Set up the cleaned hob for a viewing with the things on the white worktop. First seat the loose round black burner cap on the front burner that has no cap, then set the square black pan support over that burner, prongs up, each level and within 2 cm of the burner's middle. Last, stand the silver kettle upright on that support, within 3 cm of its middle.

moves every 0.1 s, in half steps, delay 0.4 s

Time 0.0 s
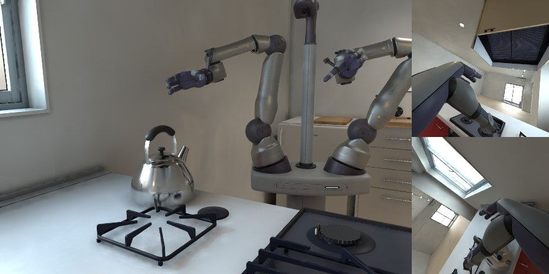C510 R485503552500515401401513502106t516488636i528615637m506616638r482616634 L618492542431527433461564567106t517512636i528385637m506384638r482384634

hold
R505506488503502500500t500506501i499494501m500494500r501494500
R509516471506504499500t500511501i499489501m500488500r501488500
R512522461507506501500t500511501i499487500m500488500r501488500
R510524459507508501500t500512500i499489500m500488500r501489500
R514524462507508501500t500511500i499490500m500488500r501489500
R513526459507506501500t500511500i499488500m500488500r501488500
R513526459507506501500t500512500i499489500m500488500r501489500
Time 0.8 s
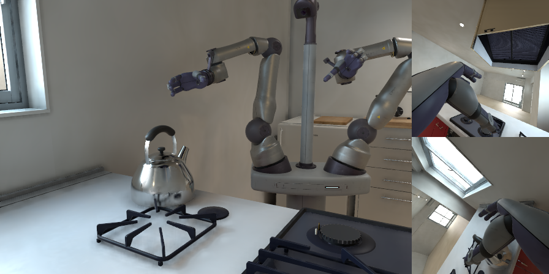C510 R486505548499518402401513504095t517496637i528607639m505608638r483608634 L618492542431527433461564567106t517512636i528385637m505384638r482384634

R512522461506506502500t500511500i499490500m500488500r501488500
R508518465506504502500t500510500i499489500m500488500r501488500
R506516468504504501500t500509500i499488500m500488500r501488500
R501512480503504503500t500509500i499494500m500495500r500495500
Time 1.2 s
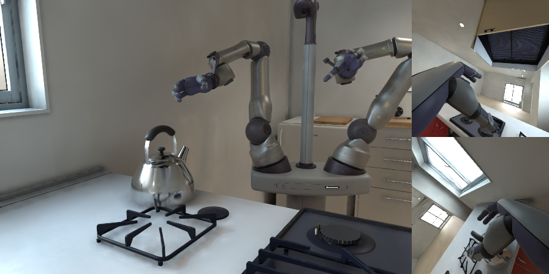C510 R489511539494524403401513509068t517509637i526593638m505593638r484594634 L618492542431528433461564567106t517512636i528385637m506384638r482384634

R498506493t500509500i499494500m500495500r501494500
Rt500504499i500495499m500497499
Rt500500499i500497500m500498500r500498500
Rt500502500i500497500m500499500r500499500
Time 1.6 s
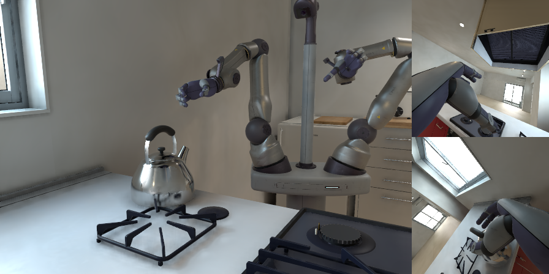C510 R491515532490528404402512514042t517521637i525579638m506579638r486580634 L618492542431528433461564567106t517512636i528385637m506384638r482384634

Rt501511498i500494498m500497499
Rt500502501i500500499m500499500
R501500498501500498500i500502500
R504504485505494494500t499495501
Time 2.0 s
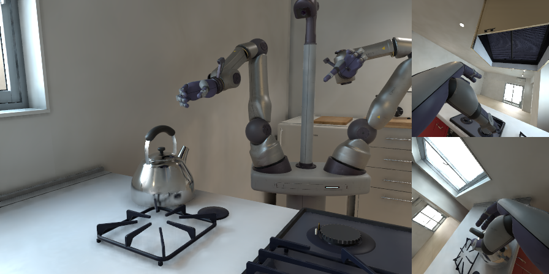C510 R491516531489528405402510514032t517527636i525574638m506576638r486576634 L618492542431527433461564567106t517512636i528385637m505384638r482384634

R507510467510486488500
R508516452518482484500
R513518443524480481500
R519516449520482483500
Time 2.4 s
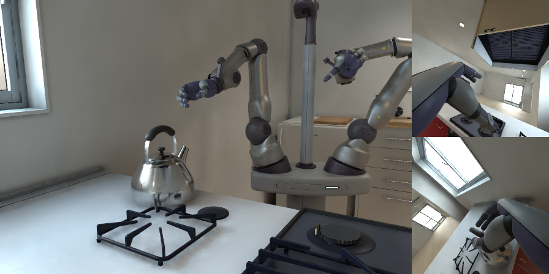C510 R491516531490529405402511514028t517529637i525574637m505575638r486576634 L618492542431527433461564567106t517512636i528385637m505384638r482384634

R511512462515490492500
R504510467512494495500
R504510467512494495500
R509514461514494496500
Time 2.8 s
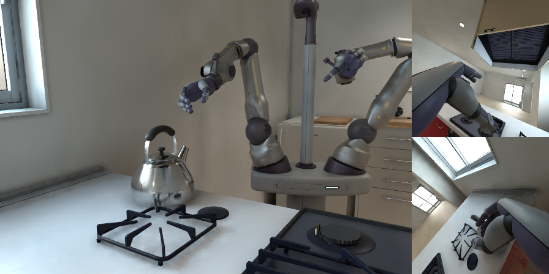C510 R494520520508542410403523503031t516528637i525575638m505575638r486576634 L618492542431528433461564567106t517512636i528385637m505384638r482384634

R512522445517490496500
R515528432518490497500
R516532428518492500500
R517534426519494503500
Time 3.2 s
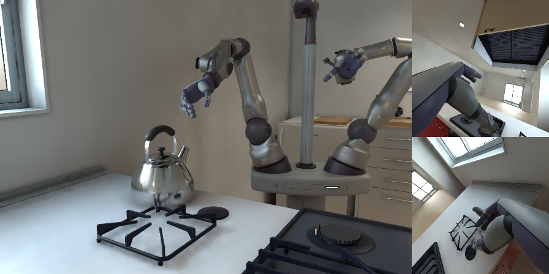C510 R496523513515550415404528499031t516528637i525575638m505575638r486576634 L618491542431527433461564567106t517512636i528385637m506384638r482384634

R515536429520496504500
R512536432519500505500
R509540432518502510500
R511544431517504511500
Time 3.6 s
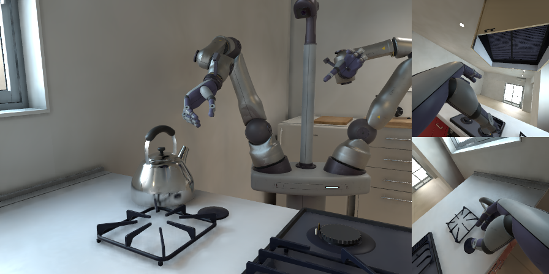C510 R499529501521560423405530497031t516528637i525575638m505575638r486576634 L618492542431527433461564567106t517512636i528385637m505384638r482384634

R507548435515508513500
R504552439516510516500
R502554442516512518500
R498556443513514522500
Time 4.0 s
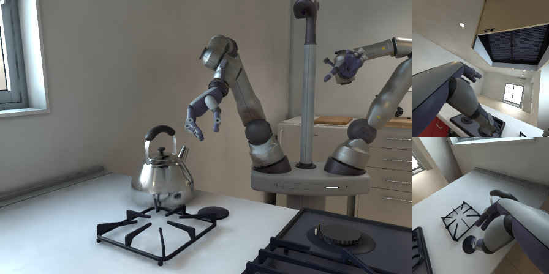C510 R502539484518573434403524501031t516528637i525575638m506575638r486576634 L618492542431528433461564567106t517512636i528385637m506384638r482384634

R495560446512514523500
R494562451511516525500
R496564452509518526500
R494564454505518528500
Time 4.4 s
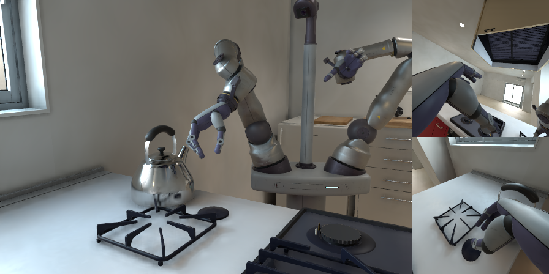C510 R502551471503582443401511511031t516528637i525575638m505575638r486576634 L618492542431528433461564567106t517512636i528385637m505384638r482384634

R493564458503516531500
R493562465503516528500
R495554472501514521500
R492548478500512516500
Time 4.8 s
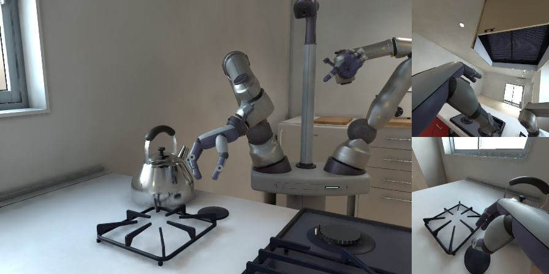C510 R500565460481585451403491523031t516528637i525575638m506575638r486576634 L618492542431528433461564567106t517512636i528385637m506384638r482384634

R493538484498510514500
R496528489498506512500
hold
hold
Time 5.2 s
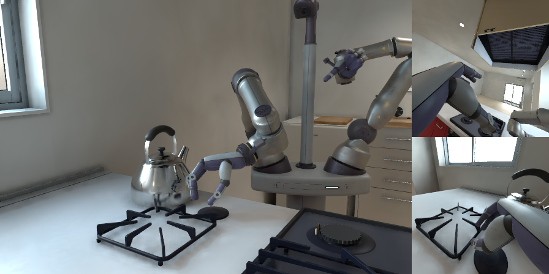C510 R497577453460580455409473533031t516528637i525575638m505575638r486576634 L618492542431528433461564567106t517512636i528385637m505384638r482384634

R500500500
hold
R499504502500502500500
R500512503
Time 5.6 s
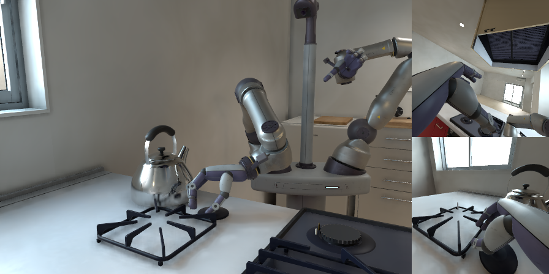C510 R496582451453577456413468537031t516528637i525575638m505575638r486576634 L618492542431527433461564567106t517512636i528385637m506384638r482384634

R501518506
R499522504
R503516505
R517508514
R530504523
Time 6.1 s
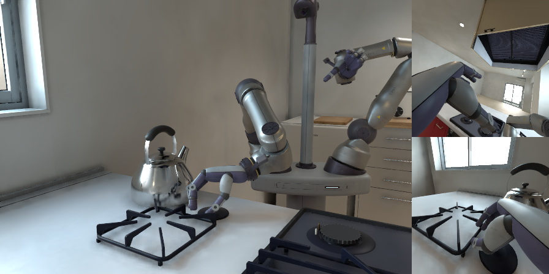C510 R497583452453577456413468537030t517529637i525575638m506575638r486576634 L618491542431527433461564567106t517512636i528385637m506384638r482384634

R543502533
R550502539
R556502542t497498500
R555502543t497497500r500499499
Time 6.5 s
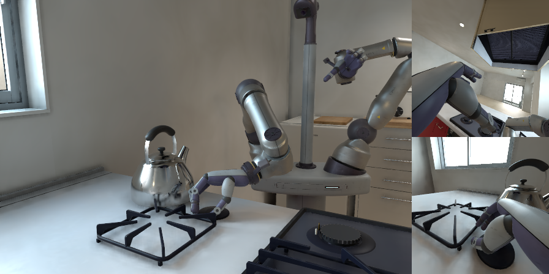C510 R499586454453577456413468537029t518530637i525575638m506575638r486576634 L618492542431527433461564567106t517512636i528385637m505384638r482384634

R557502545
R555502543t497497501
R553502539t496497501
R544502534
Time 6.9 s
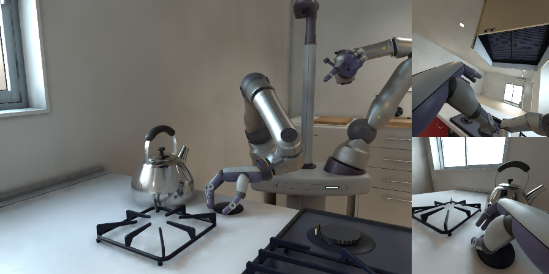C510 R510586462453577456413468537029t518530636i525575638m506575638r486576634 L618492542431527433461564567106t517512636i528385637m505384638r482384634

R534502525t496496500
R518502515
R509504508t495495500
R503504503
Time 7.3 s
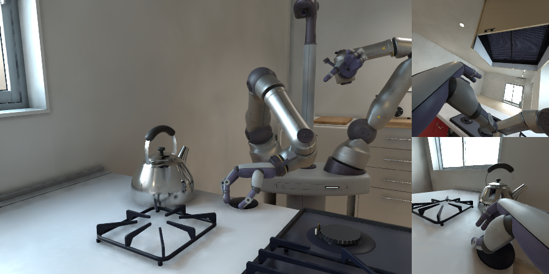C510 R521586471453576456413468537029t518530637i525575638m506575638r486575633 L618492542431527433461564567106t517512636i528385637m506384638r482384634

hold
hold
R497480497494508495500
R494460498485518487500t495495501
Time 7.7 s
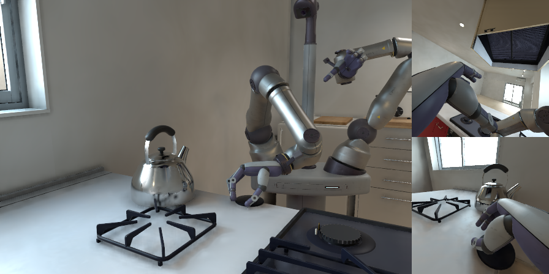C510 R525586474453576456413468538029t517529636i525575638m505575638r486575633 L618492542431527433461564567106t517512636i528385637m505384638r482384634

R501458508474530478500t500499500r500500501
R512470523467538470500t503502500
R523482535464540468500t503504500
R528492544463542466500t502503500
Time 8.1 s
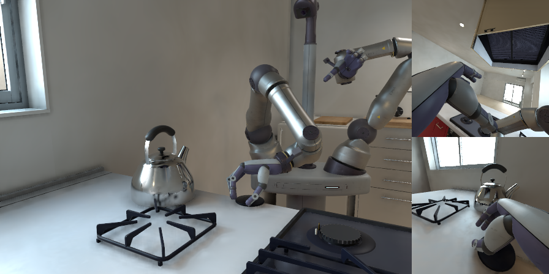C510 R525583474453576455414472543033t514526637i525575638m505575638r486575633 L618492542431527433461564567106t517512636i528385637m505384638r482384634

R528500544464540465500
R527502546464540465500
R528502547463540464500
R528504544463540464500
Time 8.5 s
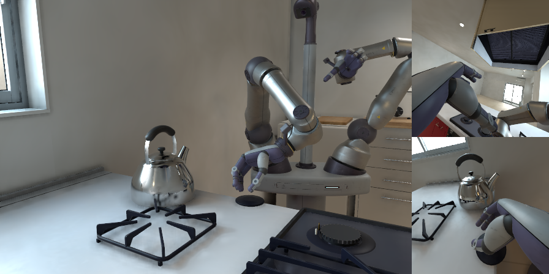C510 R528577480456574449427504569031t516527637i525575638m505575638r486575634 L618492542431527433461564567106t517512636i528385637m505384638r482384634

R528504544463542464500
R527508543464540465500
R522516536464538465500
R517524527461538465500
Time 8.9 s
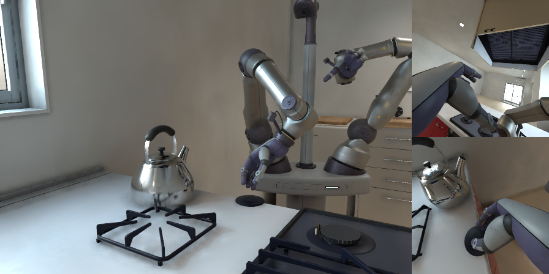C510 R535577489458569441457542580030t516528637i525575638m506575638r486575634 L618492542431527433461564567106t517512636i528385637m506384638r482384634

R510536516457538467500
R502548504456534469500
R487546484460526480500
R476536467465516492500
